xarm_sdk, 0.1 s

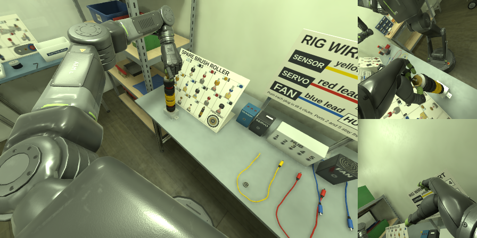R 411 -298 438, 46 89 0, 82 -42 39, 96, tips 15 -12 123, 21 106 124, 4 106 125, -13 107 122, -28 104 102. L 485 354 251, 0 0 -100, 66 75 0, 26, tips 17 -18 107, 16 -74 108, 7 -44 67, -10 -41 59, -22 -39 53. Base. Head 31 52. Camera 57 40 622, 53 32 -79, 52 -85 0
right.set_servo_cartesian([411.3, -297.5, 437.8, 90.3, -66.9, 152.5])
right.set_gripper_position(850)
right.move_thumb(15.0, -12.0, 123.1)
right.move_index(21.1, 105.6, 124.2)
right.move_middle(4.0, 106.2, 125.3)
right.move_ring(-12.5, 106.7, 121.6)
right.move_little(-28.1, 104.4, 102.2)
left.set_servo_cartesian([485.2, 354.1, 250.6, -179.9, 0.1, 138.6])
left.set_gripper_position(229)
left.move_thumb(17.2, -18.4, 106.9)
left.move_index(16.3, -74.2, 107.7)
left.move_middle(6.7, -44.2, 66.8)
left.move_ring(-10.1, -40.6, 58.8)
left.move_little(-21.8, -39.5, 53.1)
base.move(0.0, 0.0, 0.0)
head.move(31.4, 51.7)

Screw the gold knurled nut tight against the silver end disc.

right.set_servo_cartesian([411.2, -297.5, 437.7, 90.4, -66.9, 152.4])
right.move_thumb(14.9, -11.9, 123.1)
left.set_servo_cartesian([485.2, 354.0, 250.9, -179.9, 0.1, 138.6])
left.set_gripper_position(231)
left.move_thumb(16.4, -18.5, 105.9)
left.move_index(16.1, -75.2, 107.5)
left.move_middle(6.7, -44.3, 72.1)
left.move_ring(-10.1, -40.0, 63.9)
left.move_little(-21.4, -39.6, 56.3)
base.move(-0.1, 0.0, 0.0)
head.move(31.6, 51.6)
